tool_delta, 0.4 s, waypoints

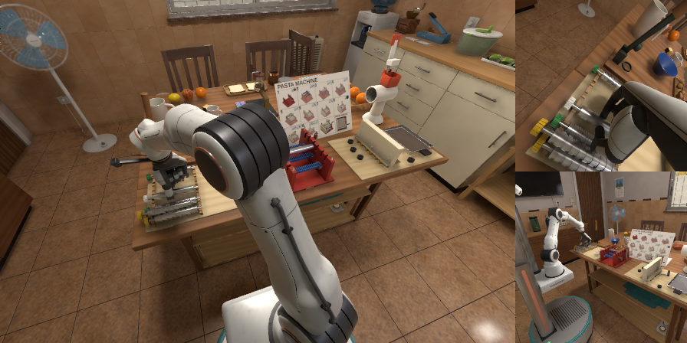R -322 639 494, 11 94 -33, -30 35 89, 7, tips 24 46 154, 25 87 156, 9 62 90, -14 58 81, -31 58 73. Base. Head -18 46. Camera 675, 0 72 70, 100 0 0

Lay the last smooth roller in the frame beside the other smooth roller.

R443484454489500499493t501510496i502489495m500502499r499502498l500500499 B500500500 E501500
